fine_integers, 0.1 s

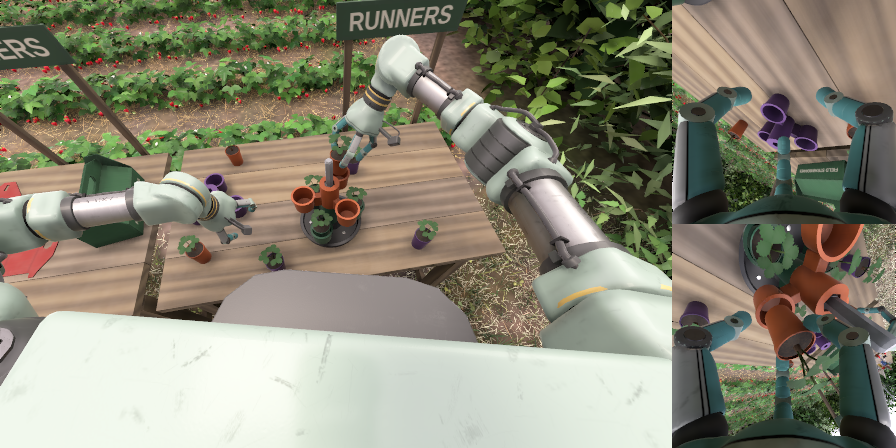R 585 18 227, -18 40 -90, -35 83 44, 62, tips 0 -49 147, 32 15 148, -30 15 148. L 426 308 130, 39 2 -92, -92 -5 -39, 81, tips 0 49 147, 42 -24 147, -42 -24 147. Base. Camera 93 7 714, 49 3 -87, 7 -100 0
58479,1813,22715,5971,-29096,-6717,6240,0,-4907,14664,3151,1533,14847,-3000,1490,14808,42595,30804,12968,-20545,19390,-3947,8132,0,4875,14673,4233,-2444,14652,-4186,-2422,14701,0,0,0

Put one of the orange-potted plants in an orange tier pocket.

58546,1941,20964,5807,-29031,-6844,4799,0,-4919,14663,2330,1343,14674,-2130,1355,14628,42597,30821,12965,-20546,19388,-3945,8143,0,4888,14673,4213,-2439,14667,-4213,-2448,14703,0,-1,1
